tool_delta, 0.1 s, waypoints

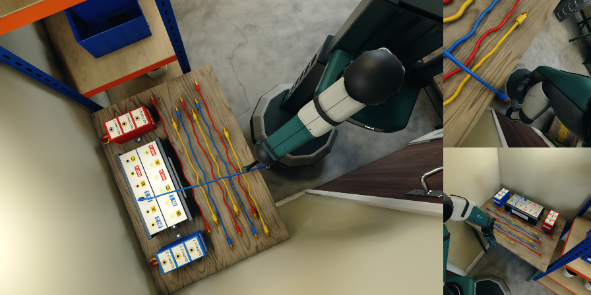R 161 1014 70, 31 82 -48, -15 54 83, 12, tips 17 28 106, 17 66 108, 6 44 74. Base. Camera 1032, -1 99 12, 100 1 0

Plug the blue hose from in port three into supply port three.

R513499524498496498501t500500500i500500500m500500500 B501500500
